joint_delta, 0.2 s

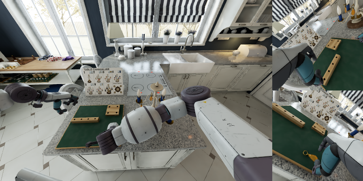R joints 86 1 -116 119 30 -89 114, 374 230 41, 0 0 -100, 97 25 0, 22, tips 24 29 133, 25 87 135, 8 54 93. L joints 110 110 -110 122 83 -46 -3, 428 556 199, 0 1 -100, -96 27 1, 24, tips 24 -27 133, 25 -89 135, 9 -54 93. Torso joints 556. Base. Head 13 40. Camera 128 19 697, 75 17 -64, 22 -98 0

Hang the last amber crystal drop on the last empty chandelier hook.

R491498493491490504501500t500500500i500500499m500500501 L500500500500500500500501i500501500m500500500 B500500500 E499500
